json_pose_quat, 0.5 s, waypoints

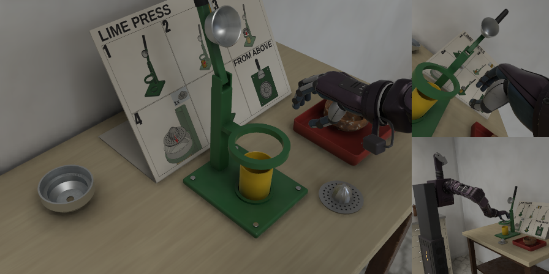R 408 -372 173, 52 -9 -85, 84 -14 53, 26, tips 13 20 104, 17 59 105, 3 59 106, -11 59 102, -23 61 91. Base. Camera 191 207 630, 45 -61 -65, -80 -59 0
{"arm": {"position": [0.408, -0.372, 0.173], "rotation": [0.213, 0.733, 0.621, 0.176], "gripper": 0.026, "thumb": [0.013, 0.020, 0.104], "index": [0.017, 0.059, 0.105], "middle": [0.003, 0.059, 0.106], "ring": [-0.011, 0.059, 0.102], "little": [-0.023, 0.061, 0.091]}, "base": [0.000, 0.000, 0.000]}

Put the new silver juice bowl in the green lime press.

{"arm": {"position": [0.482, -0.250, 0.170], "rotation": [0.207, 0.733, 0.624, 0.174], "ring": [-0.011, 0.060, 0.102]}}
